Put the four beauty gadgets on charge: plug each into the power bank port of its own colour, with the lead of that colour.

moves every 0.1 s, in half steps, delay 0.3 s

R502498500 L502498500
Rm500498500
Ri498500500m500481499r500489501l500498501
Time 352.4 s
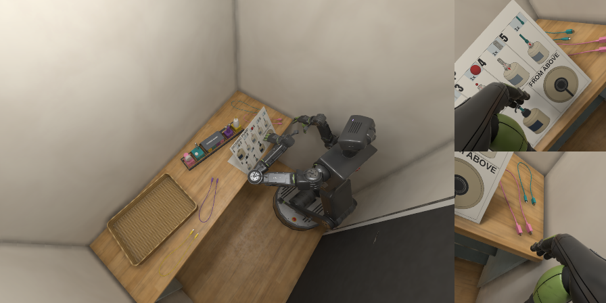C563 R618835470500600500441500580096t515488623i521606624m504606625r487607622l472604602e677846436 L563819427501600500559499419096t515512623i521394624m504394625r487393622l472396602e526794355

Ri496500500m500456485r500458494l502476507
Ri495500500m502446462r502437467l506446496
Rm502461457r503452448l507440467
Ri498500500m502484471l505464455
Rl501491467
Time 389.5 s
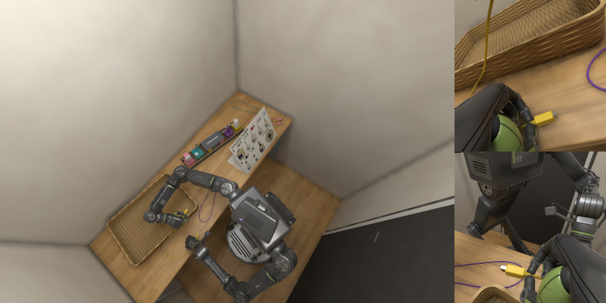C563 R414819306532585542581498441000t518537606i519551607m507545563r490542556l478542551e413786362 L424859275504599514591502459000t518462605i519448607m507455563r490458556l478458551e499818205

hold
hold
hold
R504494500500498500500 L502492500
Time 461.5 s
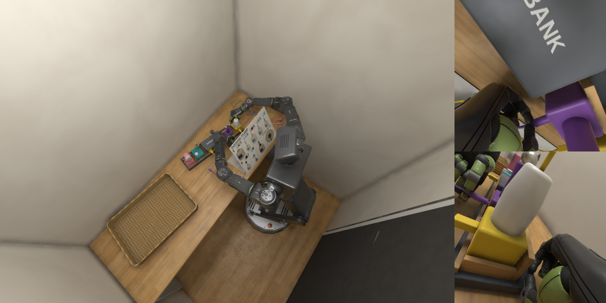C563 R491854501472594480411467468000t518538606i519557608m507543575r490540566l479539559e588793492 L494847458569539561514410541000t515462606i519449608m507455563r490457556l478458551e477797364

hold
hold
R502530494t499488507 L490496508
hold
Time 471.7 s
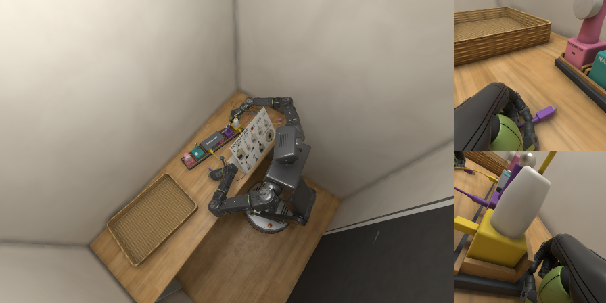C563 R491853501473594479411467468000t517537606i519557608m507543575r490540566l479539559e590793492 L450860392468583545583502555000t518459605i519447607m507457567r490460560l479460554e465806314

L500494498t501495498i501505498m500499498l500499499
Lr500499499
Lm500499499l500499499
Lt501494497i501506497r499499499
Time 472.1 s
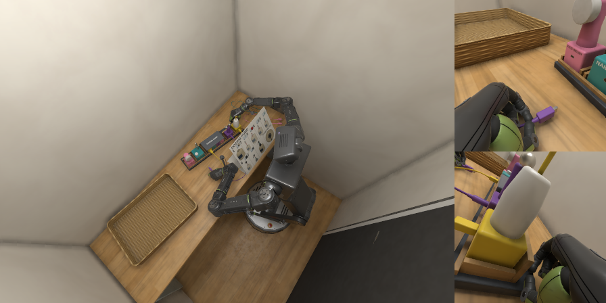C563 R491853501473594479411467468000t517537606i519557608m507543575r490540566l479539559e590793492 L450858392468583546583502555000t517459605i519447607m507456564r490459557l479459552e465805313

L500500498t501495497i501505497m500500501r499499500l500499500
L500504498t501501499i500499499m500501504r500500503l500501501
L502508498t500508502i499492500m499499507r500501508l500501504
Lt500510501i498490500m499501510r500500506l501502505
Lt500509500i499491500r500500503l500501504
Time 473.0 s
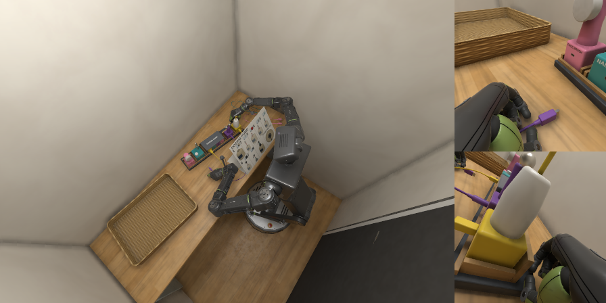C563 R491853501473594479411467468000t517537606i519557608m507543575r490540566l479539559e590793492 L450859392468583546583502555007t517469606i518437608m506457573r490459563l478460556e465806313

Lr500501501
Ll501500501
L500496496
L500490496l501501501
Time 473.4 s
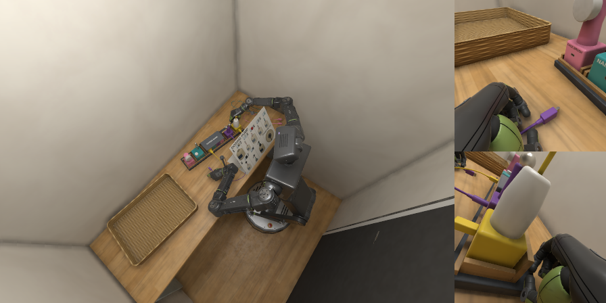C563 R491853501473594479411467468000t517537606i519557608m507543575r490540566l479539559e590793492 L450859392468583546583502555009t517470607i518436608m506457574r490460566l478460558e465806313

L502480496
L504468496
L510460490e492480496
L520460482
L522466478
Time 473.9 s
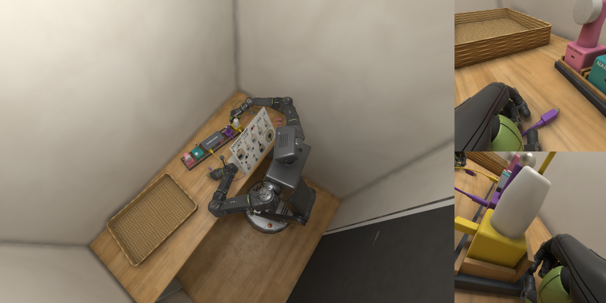C563 R491853501473594479411467468000t517537606i519557608m507543575r490540566l479539559e590793492 L450857392468583546583502555009t517470607i518436608m506457574r490460566l479461559e465805313

L518476482
L510486488
L504494494
hold
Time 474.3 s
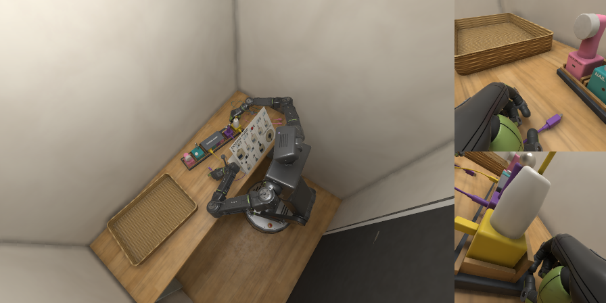C563 R491853501473594479411467468000t517537606i519557608m507543575r490540566l479539559e590793492 L453850389468583546583502555009t517470607i518436608m506457574r490460566l479461560e464802311

L502498498
hold
L500500500
L496506504
L490514512
L484522522
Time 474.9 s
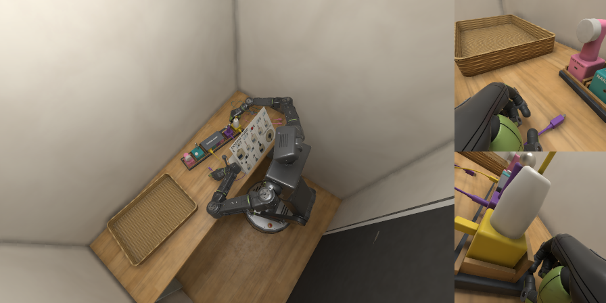C563 R491853501473594479411467468000t517537606i519557608m507543575r490540566l479539559e590793492 L454848388468583546583502555009t517470607i518436608m506457574r490460566l479461560e464802310

L482530526
L484534522e502508522
L490532514
L494522504
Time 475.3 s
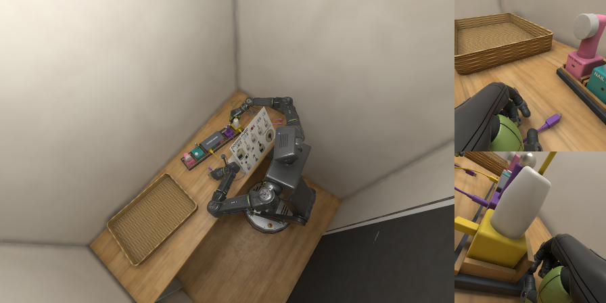C563 R491853500473594479411467468000t517537606i519557608m507543575r490540566l479539559e590793492 L452851391468583546583502555009t517470607i518436608m506457574r490460566l479461560e464803313

L498514498
L500506498
L502502498
hold
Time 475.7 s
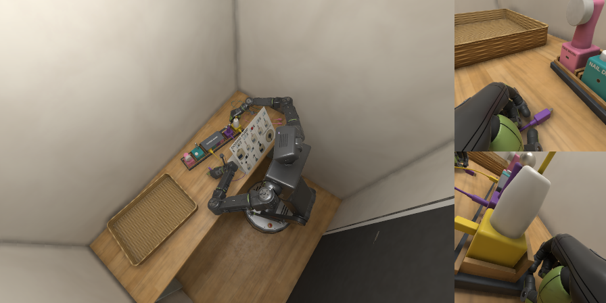C563 R491853501473594479411467468000t517537606i519557608m507543575r490540566l479539559e590793492 L449858395468583546583502555009t517470607i518436608m506457574r490460566l479461560e465805316

hold
hold
L500498498t500495499i500505500
L498500498
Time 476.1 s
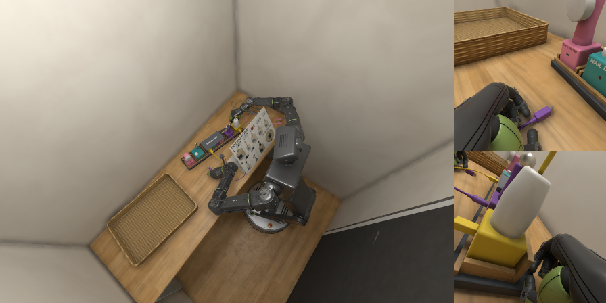C563 R491853501473594479411467468000t517537606i519557608m507543575r490540566l479539559e590793492 L450859395468583546583502555009t517470607i518436608m506457574r490460566l479461560e465806316

L498502498t500496500i500505500
L500504496i501505500
L502506496t500499500i501505500
L502508496t500498500i501505500
L500498498t500498500i501505500
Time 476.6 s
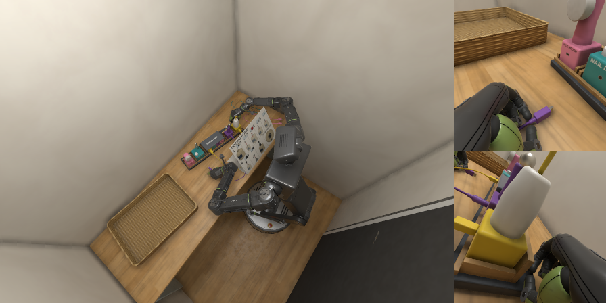C563 R491853501473594479411467468000t517537606i519557608m507543575r490540566l479539559e590793492 L449860395468583546583502555002t517465606i518441608m506457574r490460566l479461560e465806316

Lt500497500i499500500
L500498498t499497500i499499499
Lt500496500
Lt500496500
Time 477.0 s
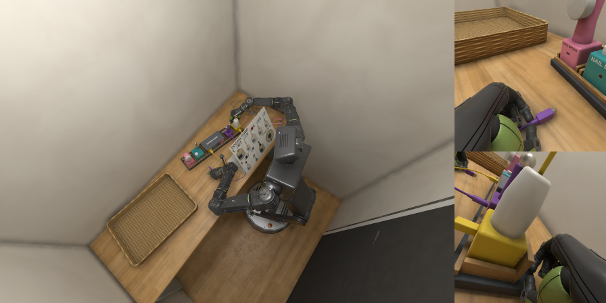C563 R491853501473594479411467468000t517537606i519557608m507543575r490540566l479539559e590793492 L449860395468583546583502555000t518464607i519446609m506457574r490460566l479461560e465806316

Lt500495500
Lt500499499i500502499
L500502496t501494496i502508496m500500498r500500498l500500498
L500506496t502488492i503513492m500500497r500500497
Lt502486491i503514491m500500497r500500497l501500497
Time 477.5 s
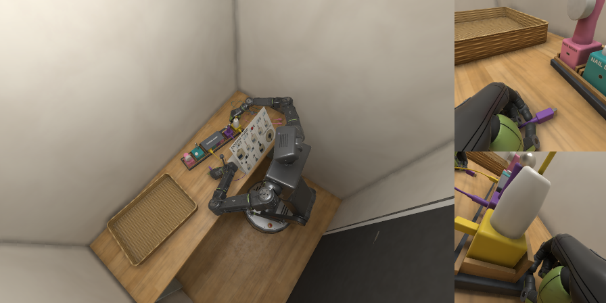C563 R491853501473594479411467468000t517537606i519557608m507543575r490540566l479539559e590793492 L449860395468583546583502555000t518460607i518443608m506457574r490460566l479461560e465806316

Lm500500497r500500497
Lm500500497r500500497l501499497
Lm500500497r500500497
Lm500500497r500500497l500500498
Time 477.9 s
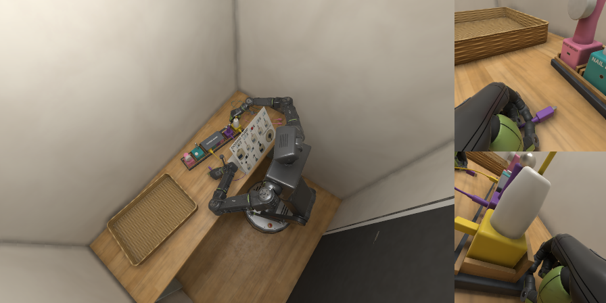C563 R491853501473594479411467468000t517537606i519557608m507543575r490540566l479539559e590793492 L449860395468583546583502555000t518459605i519446607m506457571r490460564l479461557e465807316

L502498500m500500497r500500497l500500498
L502488500m500500497l500500498
L502480498t502488493i503512493m500500497r500499498l500499498
Lt501492496i502508496r500499498
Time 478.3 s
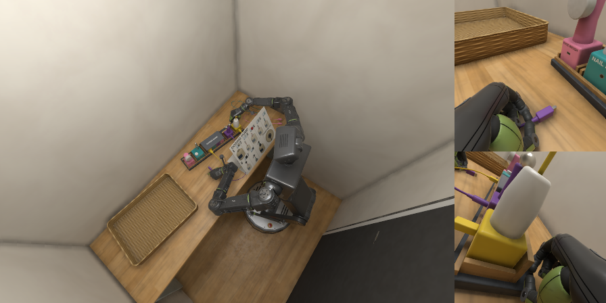C563 R491853501473594479411467468000t517537606i519557608m507543575r490540566l479539559e590793492 L449860395468583545583502555000t518459605i519446607m506457567r490460560l479460554e465807316

Lt501495498i501505498m500499498l500499499
Li501506497r500499499l500499499
Lt500494497m500499499
Lr499499499
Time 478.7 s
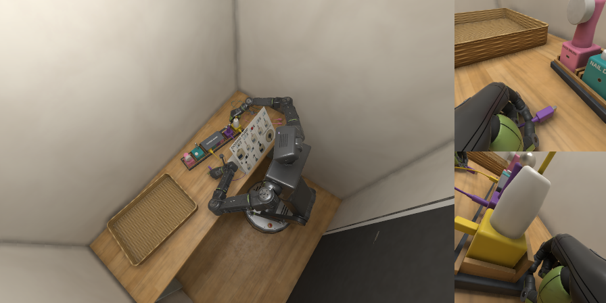C563 R491853501473594479411467468000t517537606i519557608m507543575r490540566l479539559e590793492 L449858395468583546583502555000t518459605i519446607m506456564r490459558l479459552e465806315

Lt500496498i500504498m500500501r499499500
L502504498t500501499i500500499m500501504r500500503l501501503
L502506498t500507500i499493500m500502508r500501504
L500504498t500510502i499491500m500500506r500501507l501502507
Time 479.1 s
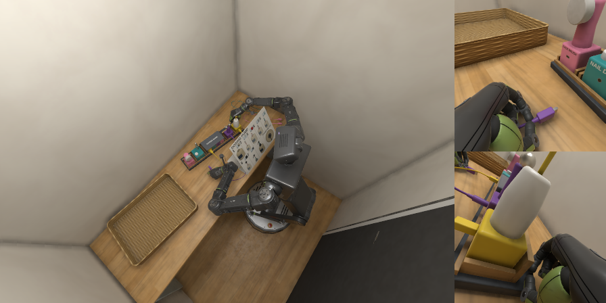C563 R491853501473594479411467468000t517537606i519557608m507543575r490540566l479539559e590793492 L449858395468583546583502555000t518459606i520446608m506455562r490459556l478458551e465806315

L500500498t500509501i498492500m500500506l500500504
Lt500505500i499496500m500500505r500500504l500500503
Lt500501499r500500502l500500502
Lr500500502
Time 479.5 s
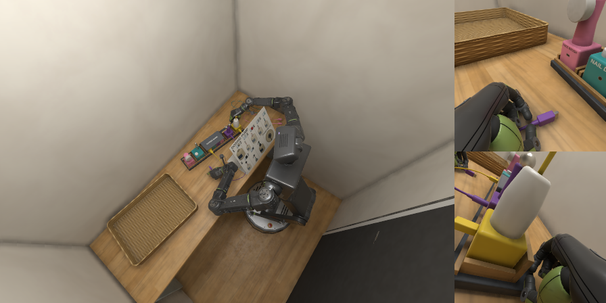C563 R491853501473594479411467468000t517537606i519557608m507543575r490540566l479539559e590793492 L449859395468583546583502555002t518466607i519440608m506457569r490459561l479460555e465807315

hold
Ll500501501
hold
L500498502500502500500
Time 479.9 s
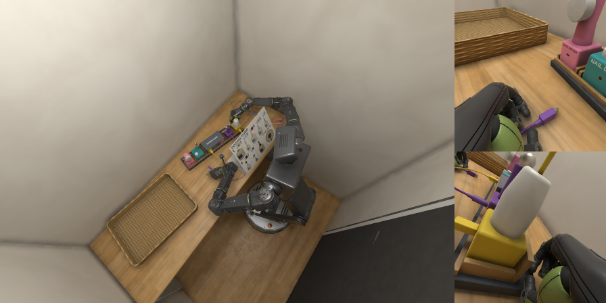C563 R491853501473594479411467468000t517537606i519557608m507543575r490540566l479539559e590793492 L449859395468583546583502555009t518470606i518436608m506457574r490459566l479460559e465807315

L498496512500504500500
L496496516500506500500
L496502508
L498504500
hold
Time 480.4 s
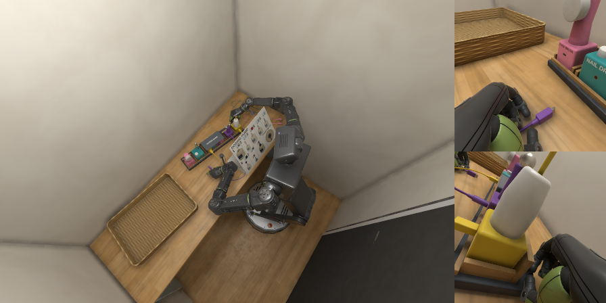C563 R491853500473594479411467468000t517537606i519557608m507543575r490540566l479539559e590793492 L449859397469583546584502554009t518470606i518436608m506457574r490459566l479461560e465806316

L502500496
hold
hold
L500498498t500495500i501505500
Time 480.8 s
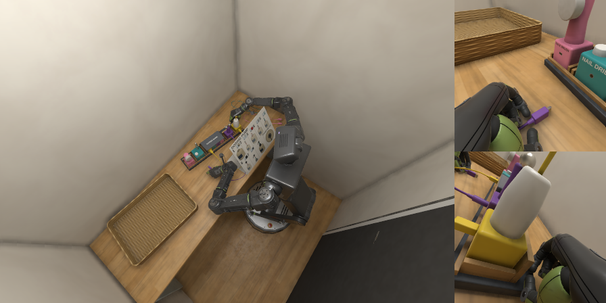C563 R491853500473594479411467468000t517537606i519557608m507543575r490540566l479539559e590793492 L449860398469583547585502553009t518470606i518436608m506457574r490459566l479461560e465807317

hold
Li500505500
Li500505500
Lt500499500i500505500
Lt500498500i501505500
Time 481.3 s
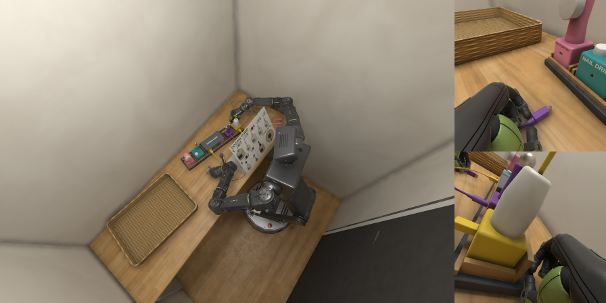C563 R491853501473594479411467468000t517537606i519557608m507543575r490540566l479539559e590793492 L449860397469583547585502553003t518466606i518439608m506457574r490459566l479461560e465807317

Lt500497500i500499500
Lt500499500
Lt500497498i501506497m500500499r500500499l500500499
Lt501493495i502511494m500500497r500500497l501500497
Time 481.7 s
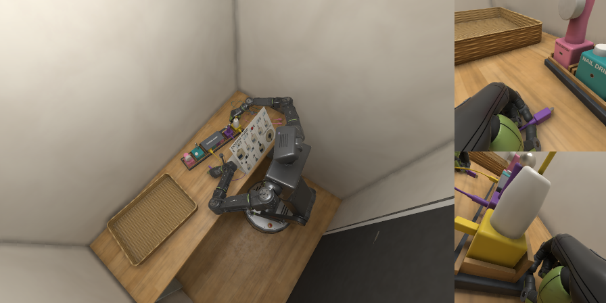C563 R491853501473594479411467468000t517537606i519557608m507543575r490540566l479539559e590793492 L449860398469583547585502553000t518464607i519445608m506457574r490459566l479461560e465807317

Lt502489493i503514492
Lm500500497r500500497l501499497
Lt501489494m500500497r500500497
Li502512493m500500497r500500497l500500498
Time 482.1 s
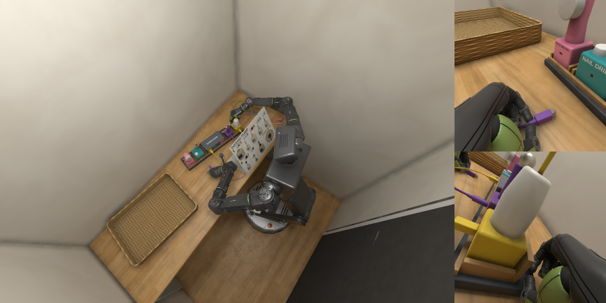C563 R491853501473594479411467468000t517537606i519557608m507543575r490540566l479539559e590793492 L449860398469583547585502553000t518463606i519446607m507457573r490459565l479461559e465807317

Lt502488494m500500497r500500497l500500498
Lt502488493i503513492m500500497l500500498
L500496498t502487493m500500497r500499497l500499498
L502488498i502514491m500500497l500499498
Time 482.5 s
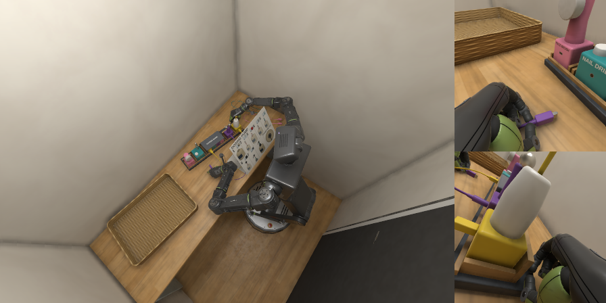C563 R491853501473594479411467468000t517537606i519557608m507543575r490540566l479539559e590793492 L449860398469583547585502553000t518462605i519447607m507457569r490460561l479460555e465807317

L502484496r500499498l500499498
L500488496m500499498r500499498e496490500
Le496492502
hold
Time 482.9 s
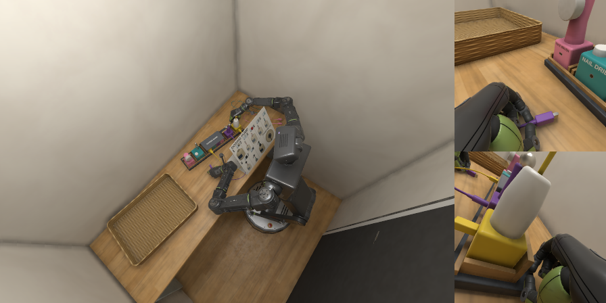C563 R491853501473594479411467468000t517537606i519557608m507543575r490540566l479539559e590793492 L449859398469583547585502553000t518462605i519448607m507457565r490459558l479460553e465806317

Lt502486492m500499499r499499499l500499499
hold
hold
L500494498502500498500
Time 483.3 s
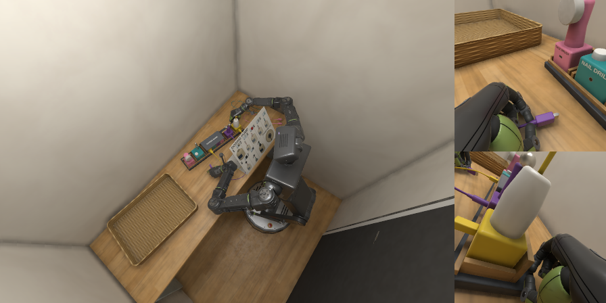C563 R491853501473594479411467468000t517537606i519557608m507543575r490540566l479539559e590793492 L448858397469583547585502553000t518462606i520448607m507456563r490458556l478459551e465805317

L498486496504500494500
L496476494508500490500
L496470494510500486500
L500466500514498480500
L508462508516498474500
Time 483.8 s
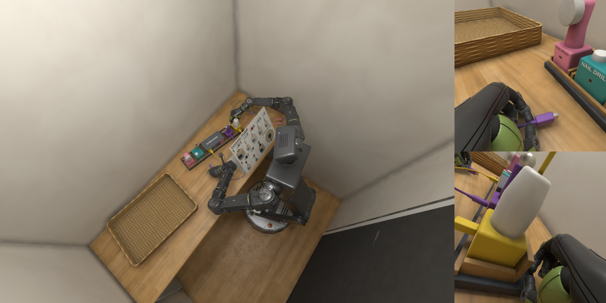C563 R491853501473594479411467468000t517537606i519557608m507543575r490540566l479539559e590793492 L448857397471583548585499553000t518462606i520448607m507455562r490457556l478458550e465805316

L514462516518498470500e494482490
L520464522518498468500
L524466524520498468500
L524466524520498470500
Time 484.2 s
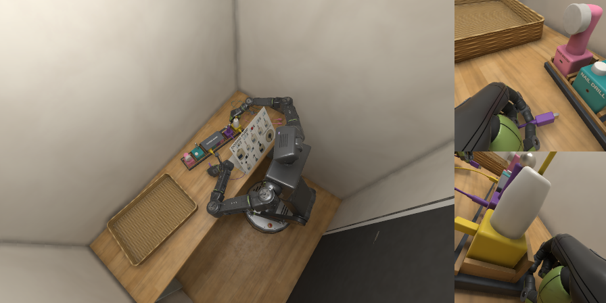C563 R491853500473594479411467468000t517537606i519557608m507543575r490540566l479539559e590793492 L449850398482581555583482553000t518462606i520448607m507455562r490457556l478458550e464802311

L522468524520498470500
L522472524520498468500
L524480524520498468500
L524486526520498470500
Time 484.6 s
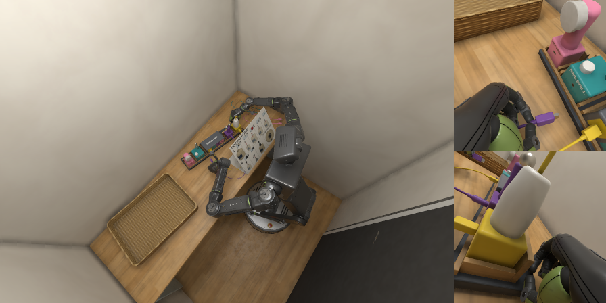C563 R491853501473594479411467468000t517537606i519557608m507543575r490540566l479539559e590793492 L454843404499575566575457550000t518462606i520448607m507455562r490457556l478458550e463800310

L522490526520498470500e504510500
L522494526522496470500e506512498
L522496526522496470500
L524496526522498472500
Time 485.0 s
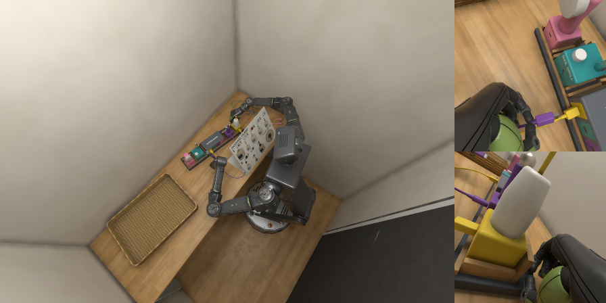C563 R491853501473594479411467468000t517537606i519557608m507543575r490540566l479539559e590793492 L459838411514563577561434543000t518462606i520448607m507455562r490457556l478458550e464802310

L524496526522498472500
L524500528520496470500
L522506528520498472500
L518514528518498472500
